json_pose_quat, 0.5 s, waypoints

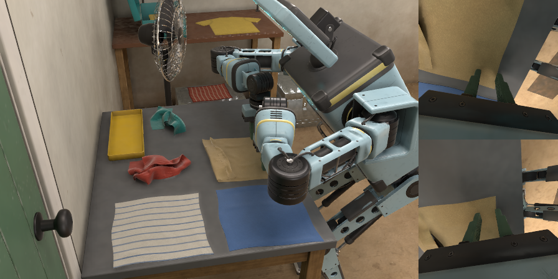R 322 -96 787, -1 0 -100, -100 0 1, 30. L 332 93 785, 0 0 -100, -100 -1 0, 31. Base. Camera 692 1115 1554, -13 -84 -53, -99 17 -2
{"right": {"position": [0.322, -0.096, 0.787], "rotation": [0.004, 0.707, -0.707, -0.001], "gripper": 0.030}, "left": {"position": [0.332, 0.093, 0.785], "rotation": [0.001, -0.710, 0.704, 0.000], "gripper": 0.031}, "base": [0.000, 0.000, 0.000]}

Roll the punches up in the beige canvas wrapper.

{"right": {"position": [0.321, -0.097, 0.775], "rotation": [0.001, 0.709, -0.705, -0.003], "gripper": 0.029}, "left": {"position": [0.331, 0.093, 0.774], "rotation": [0.001, -0.710, 0.705, -0.001]}}
